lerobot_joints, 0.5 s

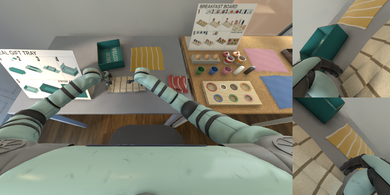R joints 40 2 -44 77 24 -93 84, 505 34 824, 0 -1 -100, 100 -1 0, 70, tips 13 -2 104, 18 81 105, 3 81 105. L joints 27 49 -39 101 45 -71 68, 500 264 824, 0 1 -100, -100 0 0, 70, tips 13 2 104, 18 -80 105, 4 -81 105. Torso joints 296. Base. Head 0 60. Camera 95 2 1403, 43 0 -90, 0 -100 0
{"right_j1.pos": 40.4, "right_j2.pos": 1.7, "right_j3.pos": -43.6, "right_j4.pos": 77.5, "right_j5.pos": 24.3, "right_j6.pos": -93.4, "right_j7.pos": 83.5, "right_grip.pos": 87, "right_thumb_x.pos": 13.1, "right_thumb_y.pos": -1.6, "right_thumb_z.pos": 104.2, "right_index_x.pos": 17.7, "right_index_y.pos": 81.0, "right_index_z.pos": 104.9, "right_middle_x.pos": 3.1, "right_middle_y.pos": 80.6, "right_middle_z.pos": 105.1, "left_j1.pos": 27.5, "left_j2.pos": 49.0, "left_j3.pos": -38.9, "left_j4.pos": 100.5, "left_j5.pos": 45.1, "left_j6.pos": -71.4, "left_j7.pos": 67.9, "left_grip.pos": 86, "left_thumb_x.pos": 12.9, "left_thumb_y.pos": 1.7, "left_thumb_z.pos": 104.3, "left_index_x.pos": 17.6, "left_index_y.pos": -80.3, "left_index_z.pos": 105.4, "left_middle_x.pos": 3.7, "left_middle_y.pos": -80.5, "left_middle_z.pos": 105.2, "t1.pos": 296.1, "forward.pos": 0.0, "left.pos": 0.0, "turn_left.pos": 0.0, "pan.pos": 0.0, "tilt.pos": 60.3}

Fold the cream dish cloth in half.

{"right_j1.pos": 40.6, "right_j2.pos": 1.6, "right_j3.pos": -43.3, "right_j4.pos": 77.5, "right_j5.pos": 24.5, "right_j6.pos": -93.8, "right_j7.pos": 83.4, "right_grip.pos": 87, "right_thumb_x.pos": 13.1, "right_thumb_y.pos": -2.4, "right_thumb_z.pos": 104.1, "right_index_x.pos": 17.6, "right_index_y.pos": 81.9, "right_index_z.pos": 104.6, "right_middle_x.pos": 3.1, "right_middle_y.pos": 80.2, "right_middle_z.pos": 105.0, "left_j1.pos": 27.7, "left_j2.pos": 49.1, "left_j3.pos": -38.7, "left_j4.pos": 100.7, "left_j5.pos": 45.5, "left_j6.pos": -71.9, "left_j7.pos": 68.0, "left_grip.pos": 87, "left_thumb_x.pos": 13.0, "left_thumb_y.pos": 2.7, "left_thumb_z.pos": 104.4, "left_index_x.pos": 17.4, "left_index_y.pos": -80.5, "left_index_z.pos": 105.6, "left_middle_x.pos": 3.6, "left_middle_y.pos": -80.8, "left_middle_z.pos": 105.0, "t1.pos": 296.1, "forward.pos": 0.0, "left.pos": 0.0, "turn_left.pos": 0.0, "pan.pos": 0.0, "tilt.pos": 60.3}
